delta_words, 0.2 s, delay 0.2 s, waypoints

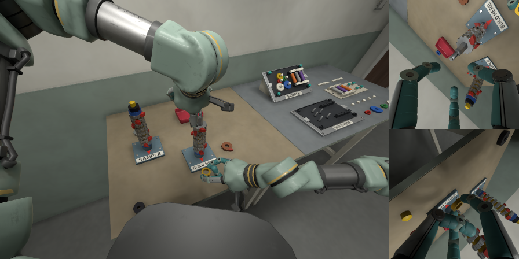R 53 487 268, -63 67 40, -56 -74 36, 36, tips 0 28 102, 22 11 152, -23 12 152. L -14 288 383, -7 80 59, 12 60 -79, 61, tips 0 39 146, 34 -19 147, -33 -19 146. Base. Head 7 45. Camera 551, 0 71 70, 100 0 0

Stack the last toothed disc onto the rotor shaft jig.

R right 5 up 107 away 42 tipaway 0 close 15t500500499i496499499m504499500 L left 63 down 17 away 69 tipnear 8 ccw 17 tipright 2 open 1t500501500i500500500m500500500 B500500500 E501500
